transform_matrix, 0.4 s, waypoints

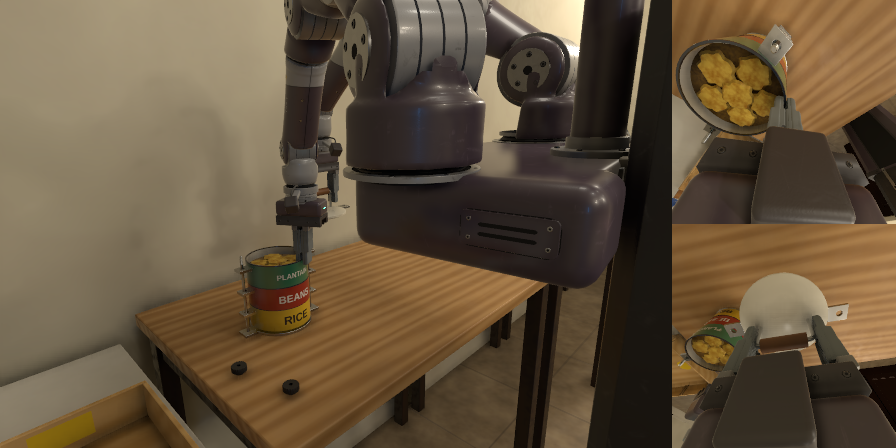R 571 -207 231, 0 0 -100, -12 -99 0, 77. L 450 -27 155, 1 1 -100, -91 -41 -1, 4. Base. Camera -151 535 444, 65 -72 -26, -75 -66 -3
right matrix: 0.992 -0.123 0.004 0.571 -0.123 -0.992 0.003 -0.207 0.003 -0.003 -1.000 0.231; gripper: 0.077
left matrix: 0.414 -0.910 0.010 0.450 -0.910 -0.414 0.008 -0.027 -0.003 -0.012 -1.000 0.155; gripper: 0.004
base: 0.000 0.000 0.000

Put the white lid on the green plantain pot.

right matrix: 0.992 -0.123 0.003 0.571 -0.123 -0.992 0.003 -0.207 0.003 -0.004 -1.000 0.232; gripper: 0.067
left matrix: 0.437 -0.899 0.009 0.448 -0.899 -0.437 0.009 -0.023 -0.004 -0.012 -1.000 0.184; gripper: 0.026
